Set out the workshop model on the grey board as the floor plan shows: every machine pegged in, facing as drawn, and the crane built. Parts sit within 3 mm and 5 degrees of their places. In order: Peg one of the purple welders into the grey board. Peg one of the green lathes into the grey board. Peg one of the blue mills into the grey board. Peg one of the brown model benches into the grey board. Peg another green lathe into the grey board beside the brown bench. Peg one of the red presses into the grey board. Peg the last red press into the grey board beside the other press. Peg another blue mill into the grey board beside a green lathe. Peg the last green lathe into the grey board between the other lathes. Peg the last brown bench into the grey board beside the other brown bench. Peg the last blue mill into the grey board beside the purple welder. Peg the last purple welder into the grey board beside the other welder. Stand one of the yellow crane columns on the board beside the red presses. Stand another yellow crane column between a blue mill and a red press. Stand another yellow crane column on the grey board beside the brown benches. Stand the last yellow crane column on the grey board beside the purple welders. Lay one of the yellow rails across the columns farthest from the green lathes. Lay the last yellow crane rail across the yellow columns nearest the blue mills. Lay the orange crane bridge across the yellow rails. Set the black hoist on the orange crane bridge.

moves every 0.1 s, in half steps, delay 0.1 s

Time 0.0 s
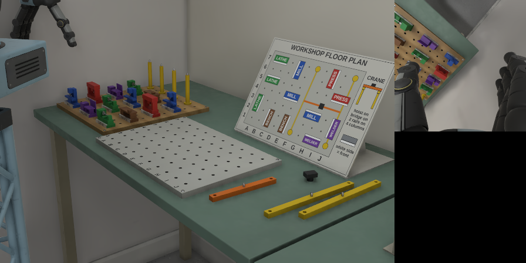C520 R379574664500600500404500528152t500408676i530590678m500590678r470590678e391422584

hold
Rt500503500i500497500m500497500r500497500
R501500498t500507500i500493500m500493500r500493500
R504500498500498500500t500510500i500490500m500490500r500490500
R506500499500496500500t500510500i500490500m500490500r500490500
R507500497500494500500t500509499i500490499m500490499r500490499
R509500497500492500500t500508499i500489499m500489499r500489499
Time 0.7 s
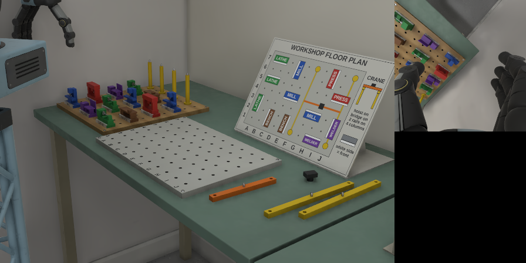C520 R380575664500600500403500525133t500420677i530577679m500577679r470577679e391421584

R512500496502490501500t500507500i500489500m500489500r500489500
R513500494502488501500t500506500i500490500m500490500r500490500
R516502494499488502500t500507500i500489500m500489500r500489500
R518502495499486502500t500508500i500489500m500489500r500489500
R520506494500484500500t500509499i500488500m500488500r500488500
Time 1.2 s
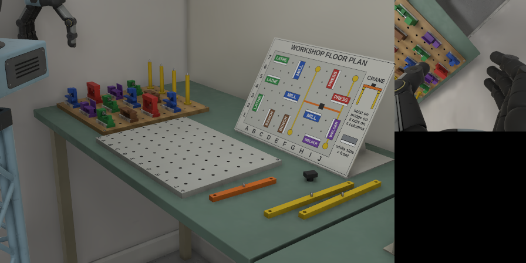C520 R384575662499600500401499513107t500430676i530560678m500560678r470560678e395421583

R523508491502482501500t500509499i500488500m500488500r500488500
R523510491501480503500t500509500i500488500m500488500r500488500
R525510490499480502500t500510500i500488500m500488500r500488500
R528512490499478502500t500510500i500488500m500488500r500488500
R531516489502476501500t500511500i500488500m500488500r500488500
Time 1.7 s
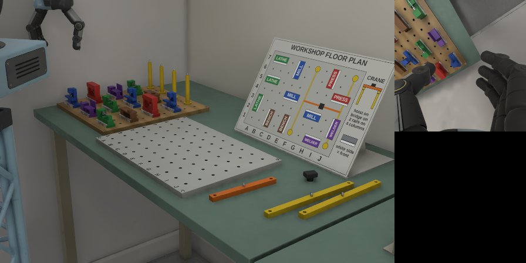C520 R391578660498600499400498494077t500443676i530543678m500543678r470543678e402422583

R533518490502474501500t500510500i500488500m500488500r500488500
R531518489499474502500t500511500i500489500m500489500r500489500
R529522488499474502500t500511500i500495500m500495500r500495500
R529524488501476503500t500512500i500496500m500496500r500496500
R529524488501478503500t500512500
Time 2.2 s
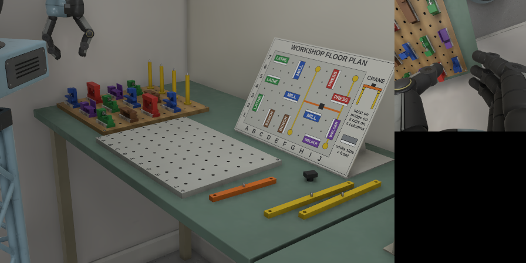C520 R399583657496600499405496470049t500457676i530530678m500530678r470530678e411425584

R527526491499478502500t500512500
R524530492500480500500t500502500i500498500m500498500r500498500
R523530494500482500500t500501500i500500501m500500501r500500501
R520528491500482500500t500502500i500501500m500501500r500501500
R519530493500484500500i500499500m500499500r500499500
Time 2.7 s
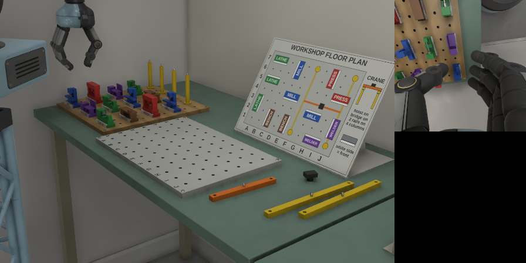C520 R406591654496600498412495452040t500465676i530528679m500528679r470528679e418429587

R516528494499488502500t500507499i500497499m500497499r500497499
R513526494499488502500t500503500i500500499m500500499r500500499
R512524496500490500500i500501500m500501500r500501500
R509522497500492500500
R507522497500494500500
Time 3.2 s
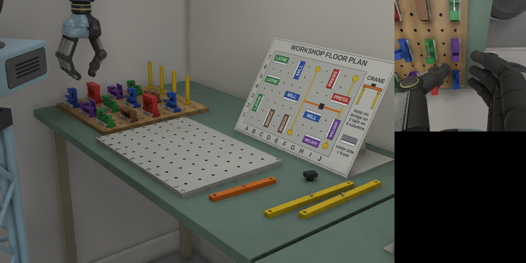C520 R409599653495600496418494443035t500469676i530528678m500528678r470528678e423434590

R507520497500496500500
R504516498
R501514498500498500500
R500512500
R500510500
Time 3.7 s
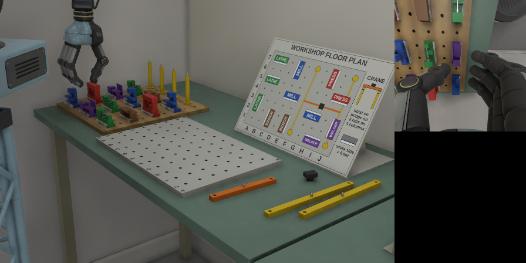C520 R410603653495600496420493441036t500469676i530528678m500528678r470528678e425437592

R500508500
R500506500
R500504500
R501504498
hold
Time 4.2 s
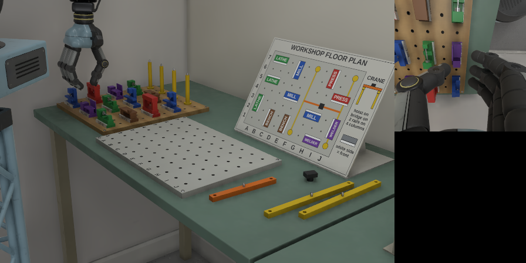C520 R410605653495600496420494441036t500469676i530528678m500528678r470528678e425438594

hold
R502500501
R504508505
R507516507
R506516506
R503514502
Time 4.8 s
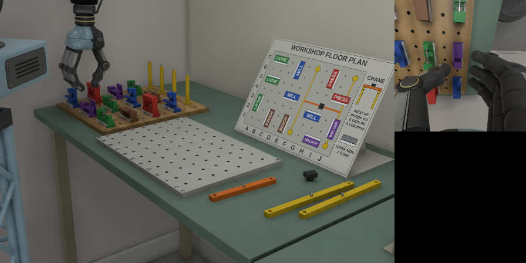C520 R411607654495600496420493441036t500469676i530528678m500528678r470528678e426440595

R500522500
R500536500
R500546500
R500548500t500502500i500498500m500498500r500498500
R498546499t500505500i500495500m500495500r500495500
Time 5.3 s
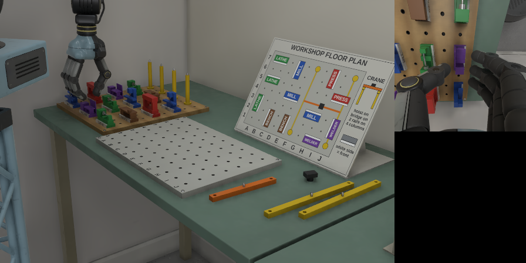C520 R412616654495600496419493441036t500469676i530528678m500528678r470528678e427447601

R500540500t500505500
R501528498t500505500i500495500m500495500r500495500
R501516498t500505500i500495500m500495500r500495500
Rt500505500i500495500m500495500r500495500
Rt500501500i500499500m500499500r500495500
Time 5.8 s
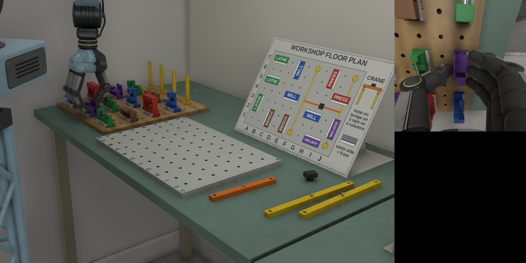C520 R412624654495600496419493441024t500475676i530522678m500522678r470522678e427452605

Rt500502499i500499499m500499499r500499499
Rt500506498i500497499m500497499r500498499
Rt500510496i500495498m500495498r500496498
R500498500t500510496
R500494500i500495498m500494498r500495498
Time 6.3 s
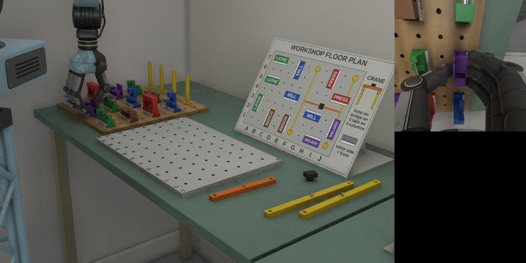C520 R412624654495600496420494441022t500477676i530522678m500522678r470521678e427451605

R500488500t500509497
R500482500e490484493
R500462500i500495499e489472481
R499444497e496460466
R507440485500510500500e500456460
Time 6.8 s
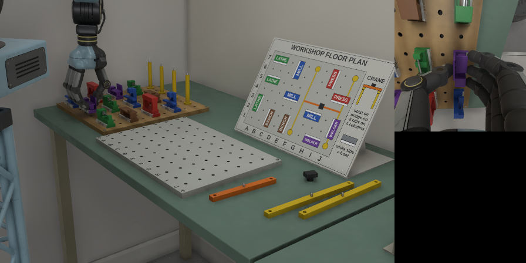C520 R412618654495600496420494441022t500477675i530521678m500522678r470521678e425445600

R517450473500522500500
R529468455500536500500
R541486434500550500500
R551496414499566502500
R561498403499576502500
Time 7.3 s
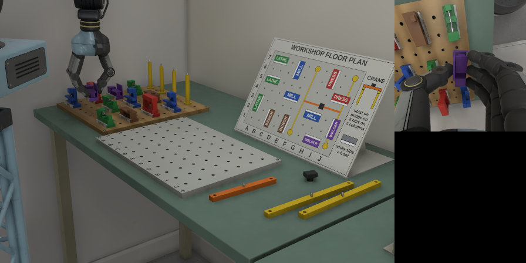C520 R419608642494600499405494470022t500477675i530521678m500522678r470521678e426435589

R563500396497580501500
R564500394497580501500
R563500396498580499500
R563500396498580499500
R562498394498580499500
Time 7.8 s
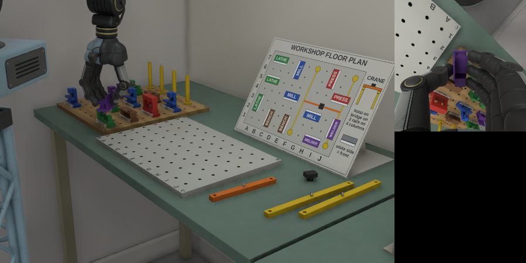C520 R436608613494600503411494545022t500477675i530521678m500522678r470521678e432428577

R562500394498580499500
R563500396500582500500
R563500396500582500500
R562500394498580499500
R560500396498580499500
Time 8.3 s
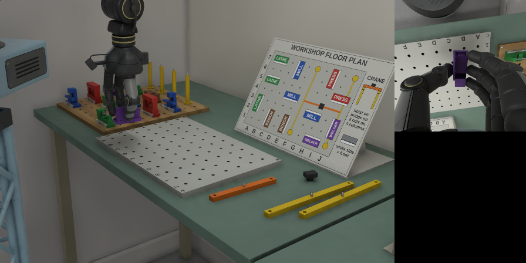C520 R454608585498600506469494595022t500477675i530521678m500521678r470521678e444425560

R562500397498580499500
R562500394498580499500
R562500397498580499500
R560502401498578499500
R554512409498572499500
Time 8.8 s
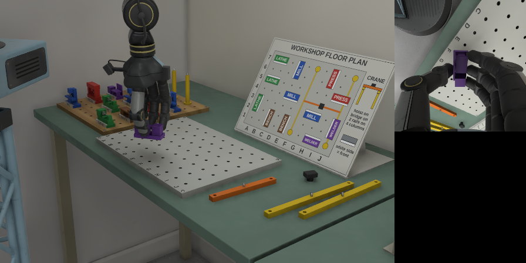C520 R471608556503600505545495589022t500477675i530521678m500521678r470521678e454425541

R547526421500562500500
R535540442500546500500
R523544460498530499500
R512536482498516499500
R504524493
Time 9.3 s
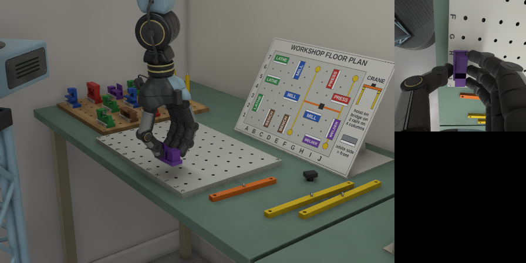C520 R481617540504600503580495560022t500477675i530521678m500521678r470521678e468434530

hold
R500502500
hold
hold
R503502507503500499500
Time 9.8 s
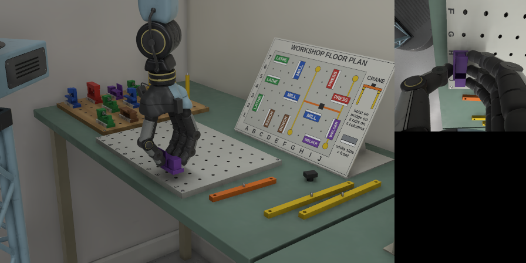C520 R482620539504600502580495560022t500477675i530521678m500521678r470521678e469435530

R504506512
R502508508
R501508503
R500508500
R500512500
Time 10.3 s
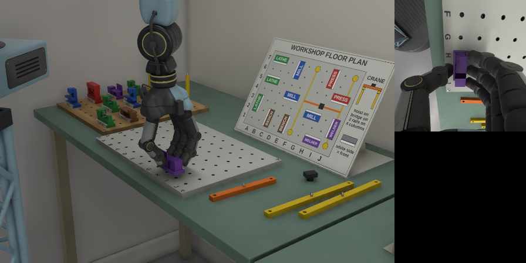C520 R482621541505600504580494560022t500477675i530521678m500522678r470521678e471437529

R500514500
R500512500e514512485
R500508500e511510486
R500506500e507506493
Re502504497
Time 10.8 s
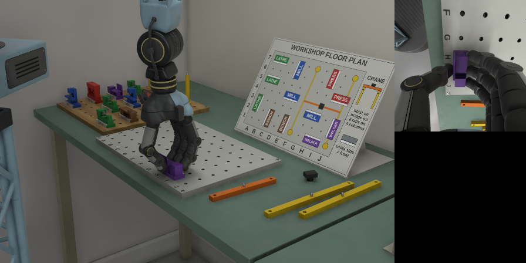C520 R482624541505600504580494559021t500477675i530521678m500521678r470521678e474440527

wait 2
Ri500494498m500495499r500496499
Rt500507498i500495498m500496499r500497499
Rt500502500i500498500m500499500r500499500
R500498500t500499500i500501500m500500499r500501500
Rm500501500
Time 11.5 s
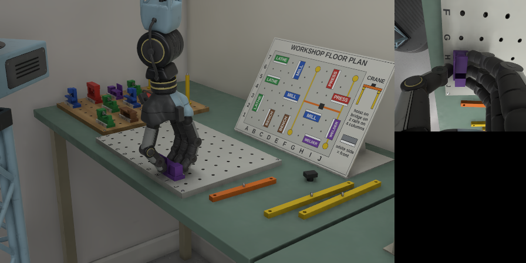C520 R482624541505600504580494560023t500476676i530522678m500522678r470521678e474440527

Rt500499500i500501500m500501500r500501500
Ri500501500m500501500r500501500
Rt500497500i500503500m500503500r500503500
Rt500494500i500506500m500505500r500506500
hold
hold
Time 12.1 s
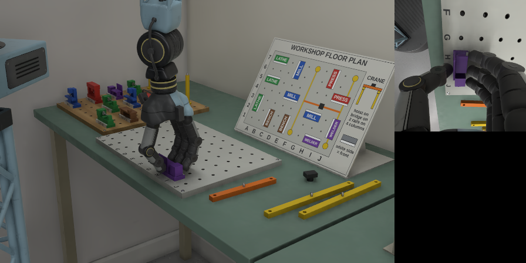C520 R482624541505600504580494560031t500472676i530526678m500526678r470526678e474440527

R500490500
R500476500m500501500
R497458501
R498446503t500501500i500499500
R495452508
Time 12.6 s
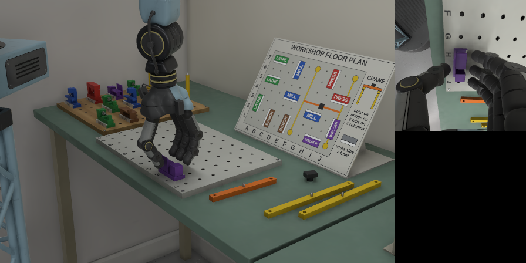C520 R482618541505600504580494560036t500469676i530529678m500528678r470528678e466432529

R488466518
R478482538
R465494561
R453500579
R448500590
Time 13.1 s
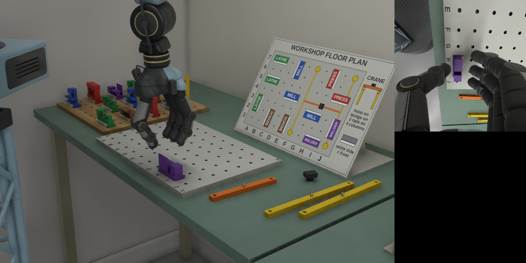C520 R476611551505600504580494559035t500470676i530528678m500528678r470528678e457427542

R446500591
R448500588
R452500581
R455500576
R456500572
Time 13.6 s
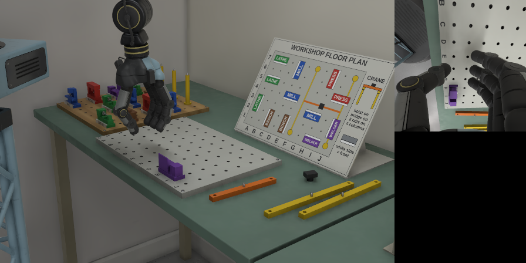C520 R462611575505600503580494559035t500470676i530528678m500528678r470528678e445427563

R457500570
R460500569
R460500569
R460500569
R458500573e441506550
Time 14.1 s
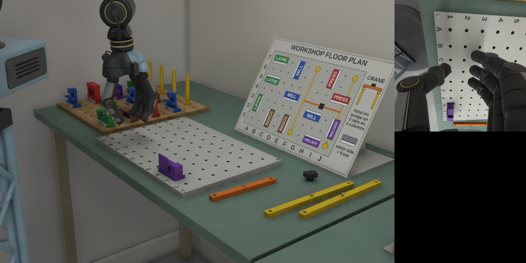C520 R450611594505600503580494559035t500470676i530528678m500528678r470528678e428429580

R454500578
R451500583e433508547
R446500591e431510543
R443500594e431512541
R451500583
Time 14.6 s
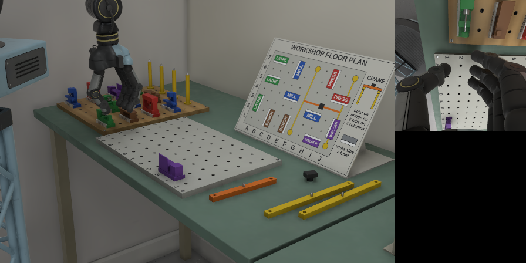C520 R437611616505600503580494560035t500470676i530528678m500528678r470528678e409431593

R460500565
R474504543
R487510523
R495518508
R499518502
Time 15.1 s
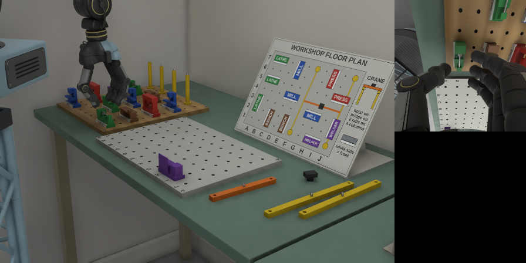C520 R429613629505600503580494559035t500470676i530528678m500528678r470528678e401435599

R500510500
hold
hold
R501504498
R501512498
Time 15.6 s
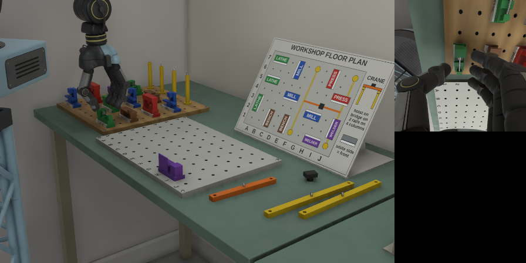C520 R429615629505600503580494560035t500470676i530528678m500528678r470528678e403436600

R499522497
R498530499t500502500i500498500m500498500r500499500
R500534500t500505500i500495500m500495500r500495500
R500532500t500505500i500495500
R500524500t500505500i500495500m500495500r500495500
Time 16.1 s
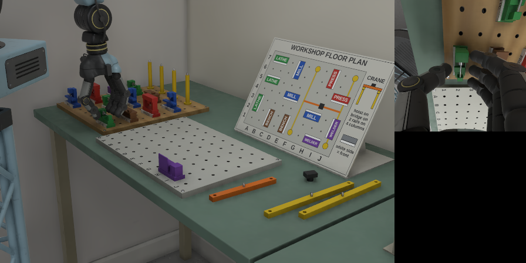C520 R429623629505600503580494560029t500473676i530524678m500525678r470525678e407442604

R501514498t500505500i500494500m500495500r500495500
R500506500t500505500i500494500m500495500r500495500
Rt500505500i500499500m500495500r500495500
Rt500500499m500495500r500499500
Rt500503499i500496499m500499500
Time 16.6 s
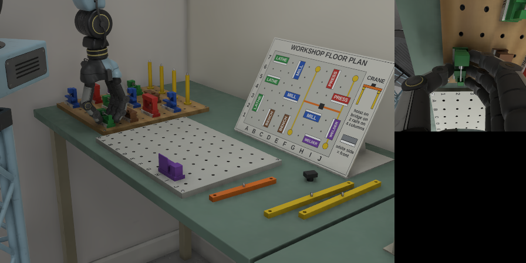C520 R429625629505600503580494560020t500477676i530522679m500520679r470520678e409443605

Rt500507498i500493498m500498499r500497499
R500498500t500511496i500492497m500496498r500495498
R500494500m500495498
R500488500r500495498
R500482500i500493498
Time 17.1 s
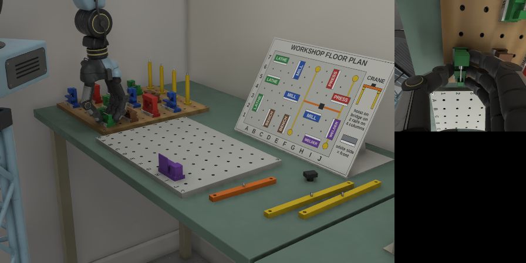C520 R429624629505600503580494559019t500478676i530521678m500520678r470520678e408442604

R500464500
R503446499t500510497
R514440500
R532450499
R554468502
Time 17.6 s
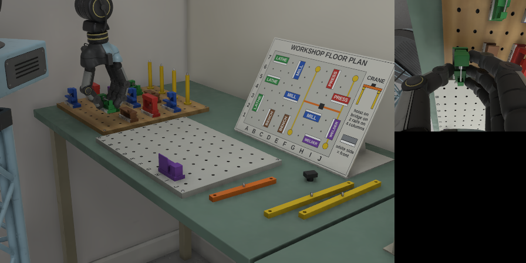C520 R432611629505600504580494560019t500478676i530520678m500519678r470520678e403433597

R577484502
R599496502
R616500501
R623500501
R625498503
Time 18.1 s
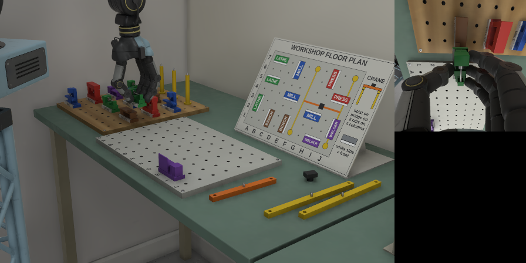C520 R460609630505600503580494560019t500478676i530520678m500519678r470520678e418436594

R619500504501500498500
R610504503
R592514502
R571526501
R545538501
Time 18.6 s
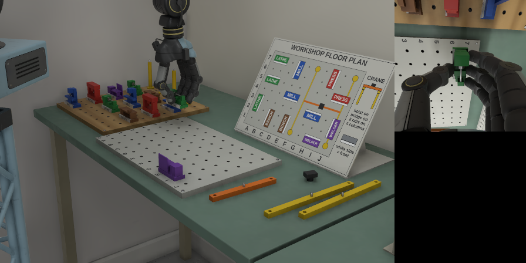C520 R487613631505600503580494560019t500478676i530520678m500519678r470520678e435444594

R523544501
R507536500
R502522501
R500510500
hold
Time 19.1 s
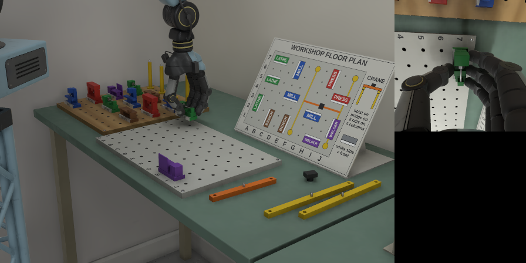C520 R490621631505600504580494560019t500478676i530520678m500519678r470520678e440450596

hold
R498498499
hold
hold
R500506500500502500500
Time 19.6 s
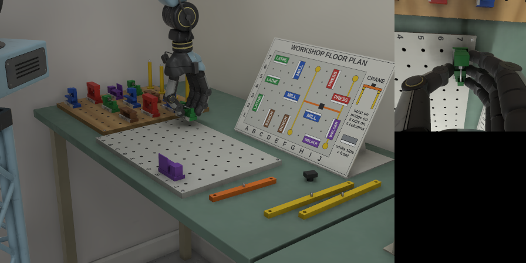C520 R490620631505600504580494560019t500478676i530520678m500519678r470520678e440450596

R497510501502506501500
R497512501
R498514499
R500514500
R500512500
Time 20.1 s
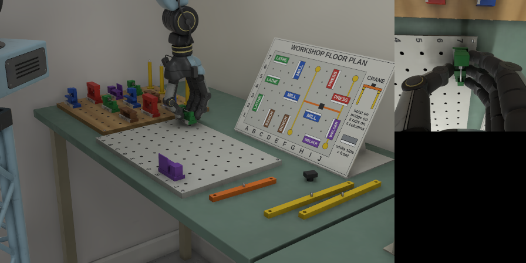C520 R490624631505600504582494557019t500478676i530520678m500519678r470520678e442453597

R500508500
R500504500
hold
hold
Rt500507498i500495499r500496499
R498498499t500503500i500498500m500499500r500499500
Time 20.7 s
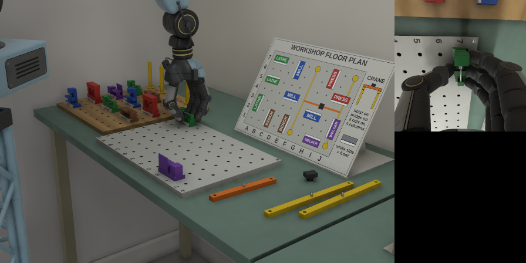C520 R490625631505600504582494557019t500478676i530520678m500519678r470520678e443453597

Rt500499500i500501500m500501500r500501500
R500498500
Rm500501500r500501500
Rt500499500i500501500m500501500r500501500
Rt500497500i500503500m500503500r500503500
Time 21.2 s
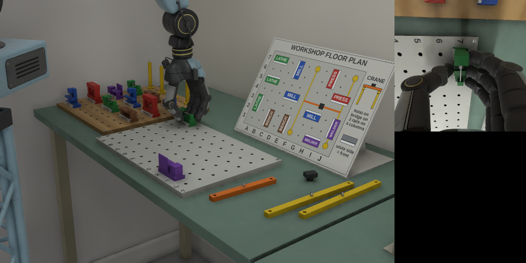C520 R490625631505600504582494557022t500476676i530522679m500521678r470522678e443453597

R500496500t500493500i500507500m500507500r500507500
R500488500r500506500
R498472499t500496500i500504500r500504500
R497452501
R497440505m500502500r500501500
